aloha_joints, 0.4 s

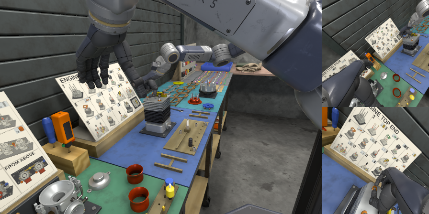R joints 5 63 -68 62 27 -71 54, 639 4 175, 0 0 -100, 100 0 0, 5, tips 18 32 107, 18 59 108, 7 45 64, -10 42 58, -22 42 52. L joints 80 75 -55 81 92 -90 -20, 461 438 356, -6 -17 -98, -94 34 0, 96, tips 15 23 117, 21 -117 118, 4 -117 119, -13 -117 115, -28 -115 94. Torso joints 674. Base. Camera 231 735 457, 39 -84 -37, -91 -41 -4
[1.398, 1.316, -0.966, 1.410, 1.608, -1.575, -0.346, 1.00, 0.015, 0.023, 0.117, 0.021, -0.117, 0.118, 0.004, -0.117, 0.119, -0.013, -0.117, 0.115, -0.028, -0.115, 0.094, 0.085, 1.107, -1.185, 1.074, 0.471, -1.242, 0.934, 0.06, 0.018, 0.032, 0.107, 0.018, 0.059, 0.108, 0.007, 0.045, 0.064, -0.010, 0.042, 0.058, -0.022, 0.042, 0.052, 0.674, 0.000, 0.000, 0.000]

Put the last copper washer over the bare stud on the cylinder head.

[1.398, 1.316, -0.966, 1.410, 1.608, -1.575, -0.345, 1.00, 0.015, 0.023, 0.117, 0.022, -0.117, 0.118, 0.003, -0.117, 0.118, -0.013, -0.117, 0.115, -0.028, -0.115, 0.094, 0.083, 1.093, -1.188, 1.062, 0.461, -1.223, 0.937, 0.00, 0.018, 0.036, 0.105, 0.019, 0.054, 0.106, 0.007, 0.045, 0.064, -0.010, 0.042, 0.058, -0.021, 0.041, 0.053, 0.674, 0.000, 0.000, 0.000]
